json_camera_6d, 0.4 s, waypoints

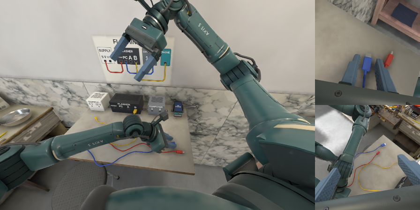R -92 -114 306, -63 77 13, -70 -62 36, 110. L 62 164 464, 68 45 57, 24 61 -76, 29. Base. Head -25 39. Camera 439, 0 -78 -63
{"right": {"position": [-0.092, -0.114, 0.306], "rotation": [-0.353, -0.134, -0.926, -0.696, -0.624, 0.355], "gripper": 0.110}, "left": {"position": [0.062, 0.164, 0.464], "rotation": [0.691, -0.655, -0.306, 0.237, 0.605, -0.760], "gripper": 0.029}, "base": [0.000, 0.000, 0.000], "head": [-0.441, 0.680]}

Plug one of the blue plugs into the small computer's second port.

{"right": {"position": [-0.092, -0.114, 0.306], "rotation": [-0.353, -0.134, -0.926, -0.696, -0.624, 0.355], "gripper": 0.110}, "left": {"position": [0.063, 0.172, 0.470], "rotation": [0.688, -0.658, -0.306, 0.237, 0.602, -0.762], "gripper": 0.000}, "base": [0.000, 0.000, 0.000], "head": [-0.440, 0.680]}
